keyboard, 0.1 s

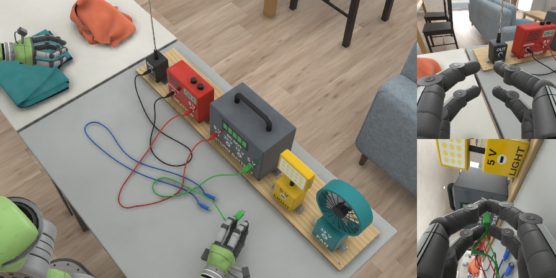R 84 1252 572, 45 -3 89, 20 98 -7, 0, tips 18 -4 147, 18 5 148, -18 9 147, -18 -8 146. L -487 1137 1143, 91 28 31, 33 0 -94, 15, tips 18 16 147, 18 -16 147, -18 -16 146, -18 16 147. Base. Camera 1331, 0 82 57, 100 0 0

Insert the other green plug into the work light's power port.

R> d18 f4 w4 i1 e2 j3
